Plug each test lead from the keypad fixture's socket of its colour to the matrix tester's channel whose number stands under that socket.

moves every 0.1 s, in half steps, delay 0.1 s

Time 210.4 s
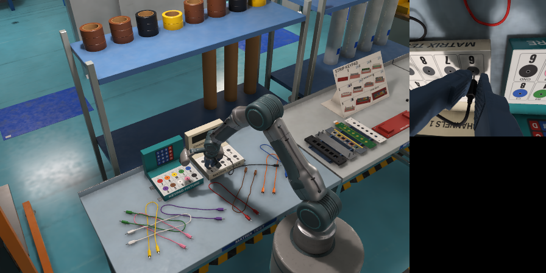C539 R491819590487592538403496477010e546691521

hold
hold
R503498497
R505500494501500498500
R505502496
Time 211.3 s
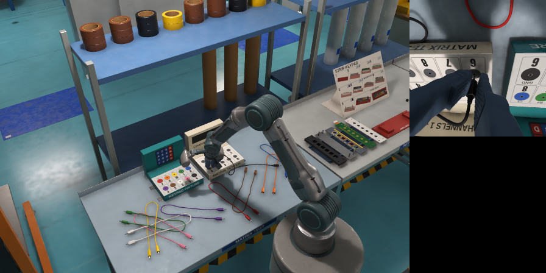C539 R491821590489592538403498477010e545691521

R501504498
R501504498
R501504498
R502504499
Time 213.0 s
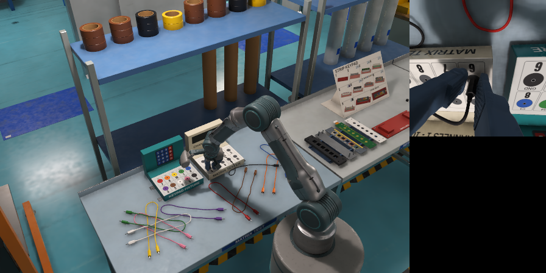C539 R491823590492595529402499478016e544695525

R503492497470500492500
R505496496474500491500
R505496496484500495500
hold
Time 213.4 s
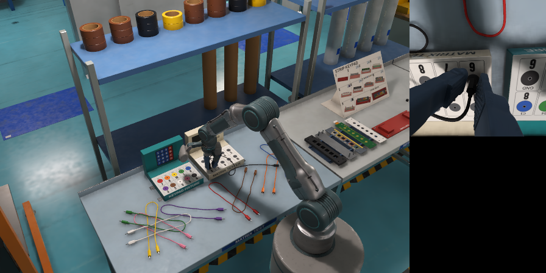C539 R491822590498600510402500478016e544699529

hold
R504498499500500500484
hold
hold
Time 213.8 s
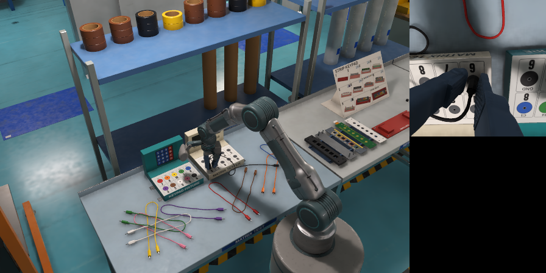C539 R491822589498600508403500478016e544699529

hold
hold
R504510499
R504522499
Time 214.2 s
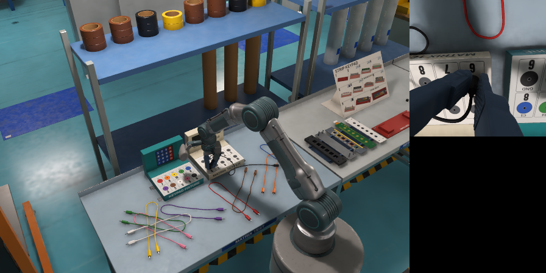C539 R491823589498600508402499478010e544699530

R504532499
R504538499
R504540499
R504538499
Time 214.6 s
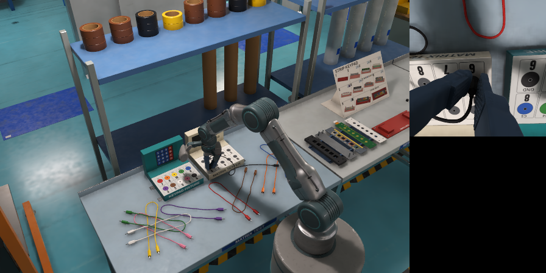C539 R491823589497600509402499478010e543700530

R504524499
R504510499
R504506499
hold
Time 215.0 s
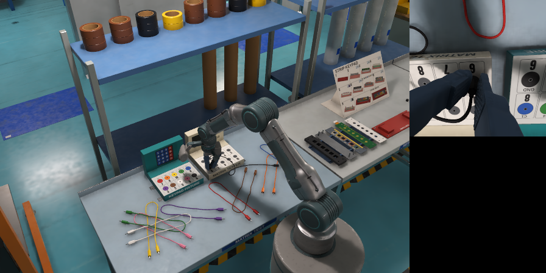C539 R491823590498600508402500478010e543700530

hold
R504502499
R502498499500500500510
R502498499500500500507
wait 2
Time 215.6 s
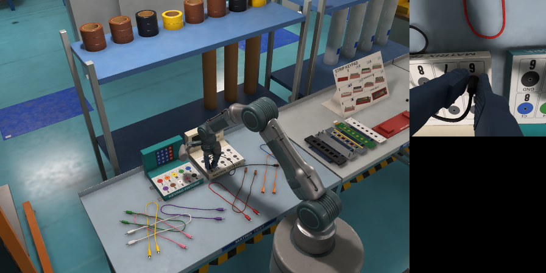C539 R491823590498600508403500478017e543699530

hold
R501496498
R501492498
R499480498
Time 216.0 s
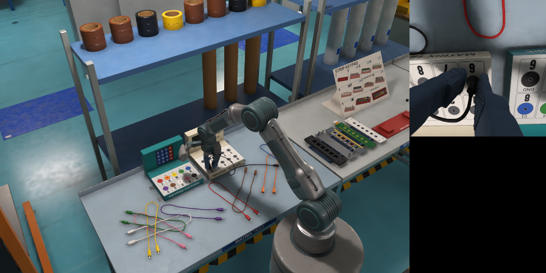C539 R491823589498600508402500478017e543699530

R502464499
R502438499
R509418501498496501500
R531408505495482504500
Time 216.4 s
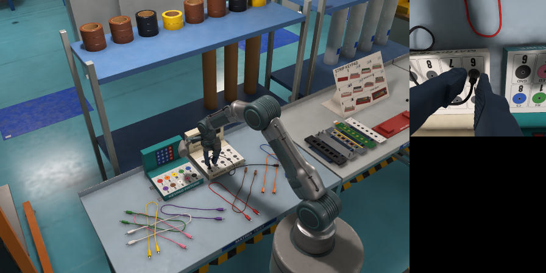C539 R492811590498600508403500477017e547694526

R558416512489468505515
R585446518483460507500
R601478522478456504500
R608496524473452500500
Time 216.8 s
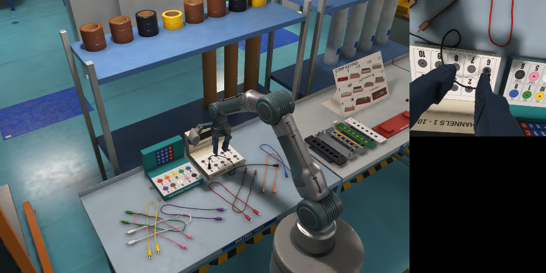C539 R507800593493600496413492452032e559688527

R608498524469450495500
R605498522467452489500
R599498522466454485500
R594498520466454479500
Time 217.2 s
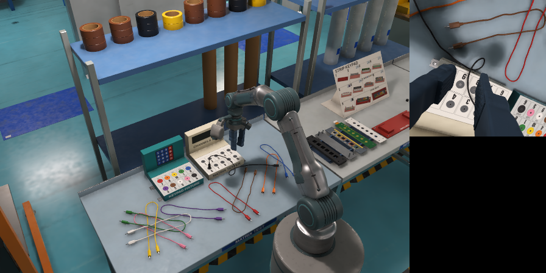C539 R529799598503596473433482428032e564695539

R590502521467456473500
R587506519469460466500
R585512518471462461500
R582520517475462458500
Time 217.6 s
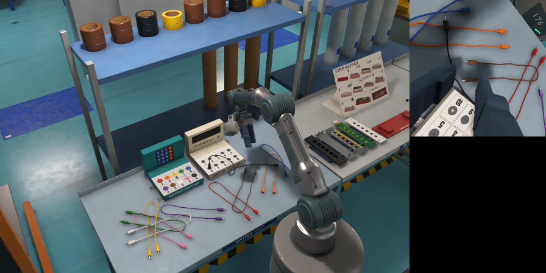C539 R547800603533584457452475416032e562710551

R579526518478464454500
R574536515482466449500
R571546512486466448500
R567558501490468447500
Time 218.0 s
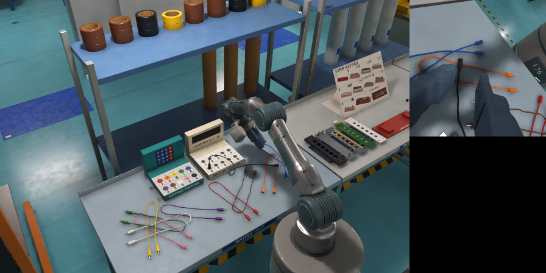C539 R563808607567561459466476409032e556725557

R562564490495472449500
R549558483499478461500
R534546481501484475500
R522532483502492487500
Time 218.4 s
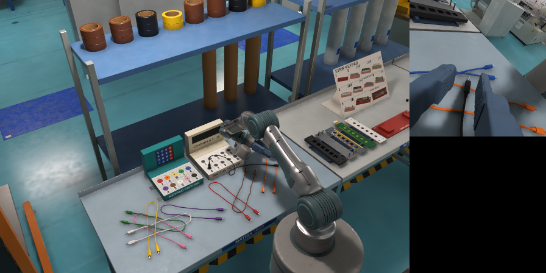C539 R573820605587538469474482405032e551735559

R513520488
R506508494
hold
hold
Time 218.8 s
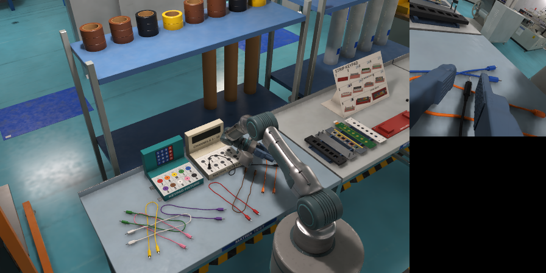C539 R575823603588537471475483405032e551736559

hold
hold
hold
R499498496
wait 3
R513514496500492500489
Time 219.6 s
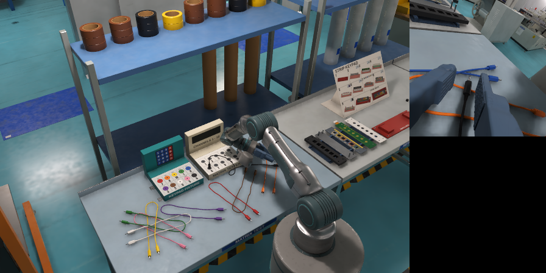C539 R575823603588537471475483405032e551736559

R527530492500486500487
R528534489500488500500
R522528489
R516522491
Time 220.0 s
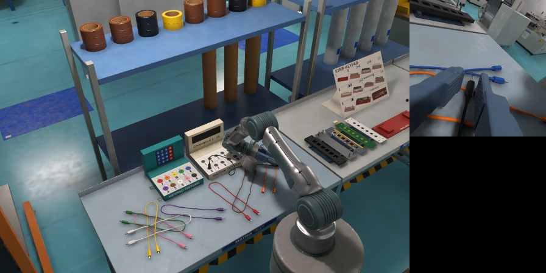C539 R579829602590537477482483403019e551736560

R512518492
hold
R503508495501500502496
hold
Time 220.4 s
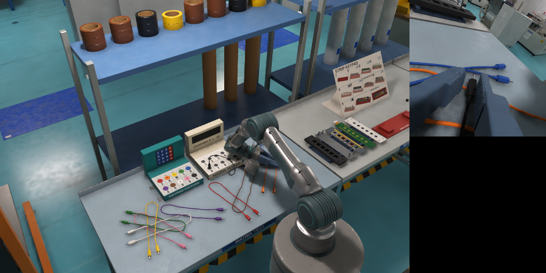C539 R581831601590536477482484403019e552737560

hold
hold
hold
hold
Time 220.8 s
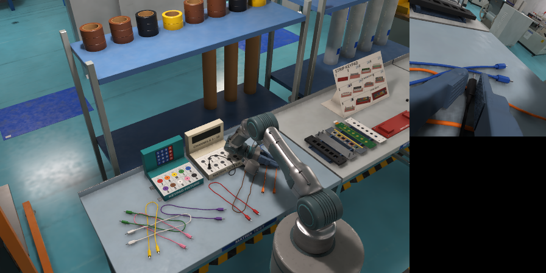C539 R581831601590537477482484403015e552737560

R505506494498500501485
hold
hold
hold
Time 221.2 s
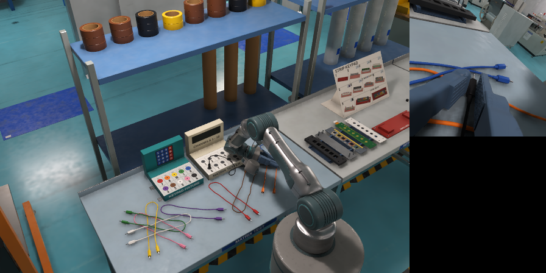C539 R581831601590536477483483403010e551737560

hold
hold
R501488496502502501500
R497466497505502503500
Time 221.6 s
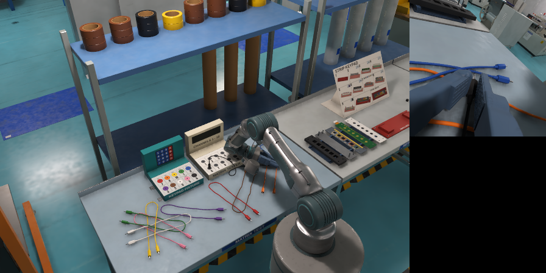C539 R581831601590536477483483403010e552736560

R488438495516500505500
R474420491528496508500
R452414485540494513500
R431418479549494518500
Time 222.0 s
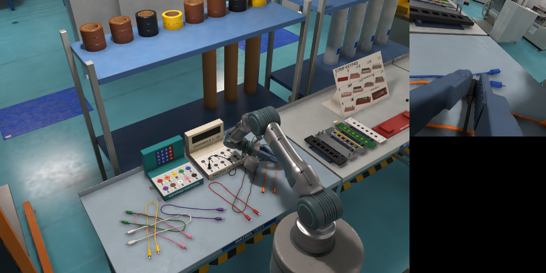C539 R577819600589543485485497401010e551718551

R420428476553494522500
R417440475552496526500
R415454476550498529500
R412462472548500534500
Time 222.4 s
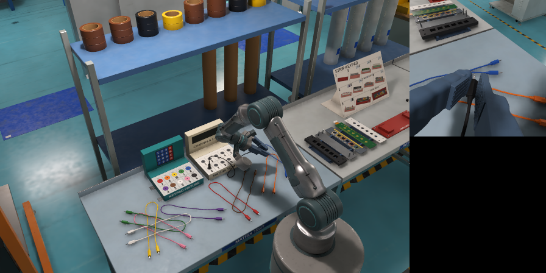C539 R561805596580559508486532406010e549699534

R411474469545502537500
R410480467543504539500
R408490465540506542500
R407494463537508547500
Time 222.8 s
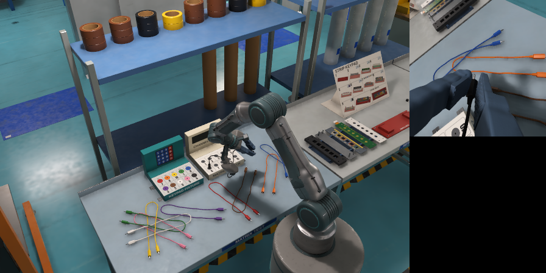C539 R542800589564572529473556422010e549688519

R407498461532510549500
R405500464528512550500
R404502466525516553500
R403500471521518554500
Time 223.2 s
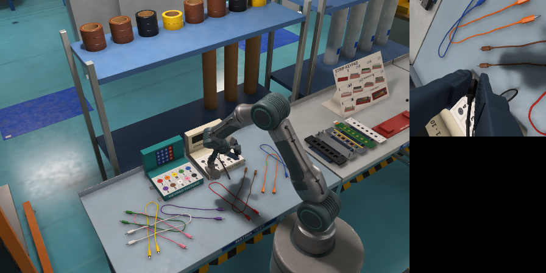C539 R522800582540581543447558439010e550682509

R401500476514518554500
R398500481512520555500
R394500488509522556500
R393500497506522555500
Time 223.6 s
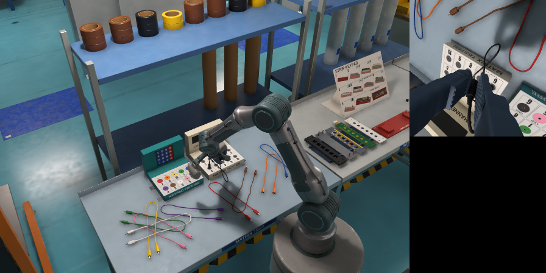C539 R500801577514586548420538455010e549681505

R387504505502524554500
R386512512499524552500
R414542512496522541500
R446570508492518528500
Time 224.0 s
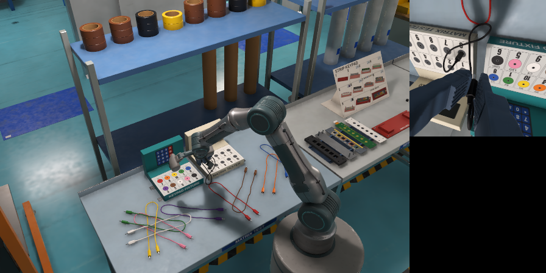C539 R477803577490587549405505471010e542686507

R476574505494510514500
R495560504
R506540500
R506524500500500500500
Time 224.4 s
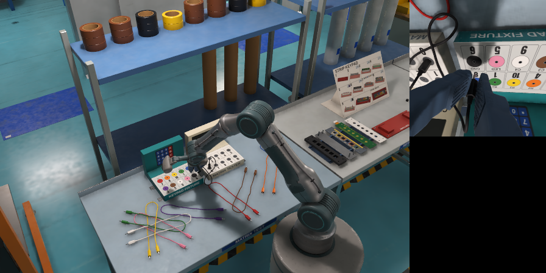C539 R471817578485587546403496477010e536693512

R504510499
hold
hold
hold
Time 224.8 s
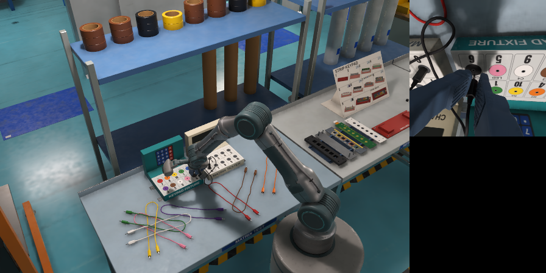C539 R472819578485587546403496477010e536693512

hold
hold
R505498503
hold
hold
R504496499
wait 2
R504500499502500499500
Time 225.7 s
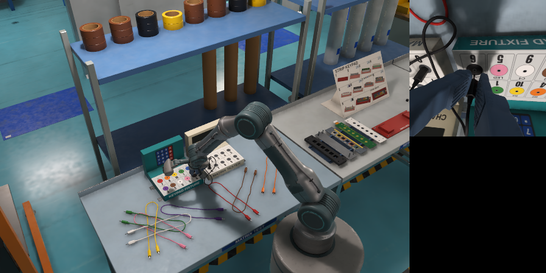C539 R472819579485587546403496477010e536693513

R506504498503500497500
R505506496
R503504497
R504504499
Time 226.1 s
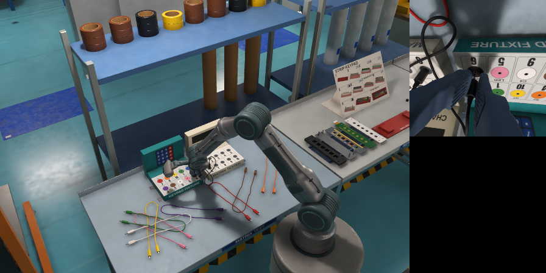C539 R472821578487587548403498477010e535694513

R504506499
R504506499
R502504499
hold
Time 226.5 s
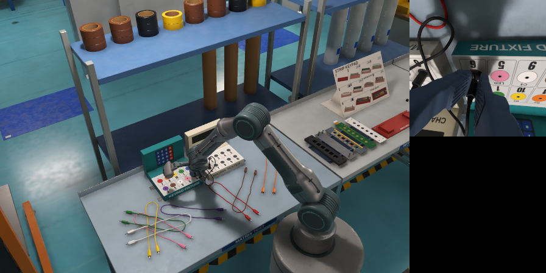C539 R472822578487587548403498477010e534695513

hold
R504500499
hold
R504502499
